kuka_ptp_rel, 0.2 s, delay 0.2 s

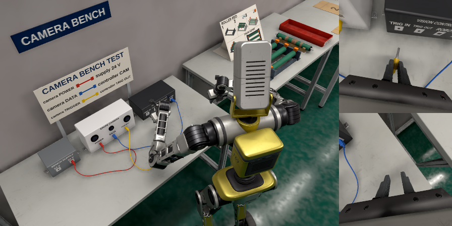R joints 57 21 -61 106 43 -104 65, 467 -60 134, 34 0 -94, 0 -100 0, 30. L joints 19 32 -16 110 23 -97 38, 478 297 69, 40 12 -91, 29 -96 0, 13. Torso joints 427. Base. Camera -614 508 1281, 67 -18 -72, -29 -96 -4

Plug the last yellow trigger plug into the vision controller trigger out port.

L: PTP_REL {A1 4.23, A2 -4.07, A3 -2.34, A4 -7.85, A5 -3.10, A6 2.05, A7 1.77}
L: GRIP(0.0)
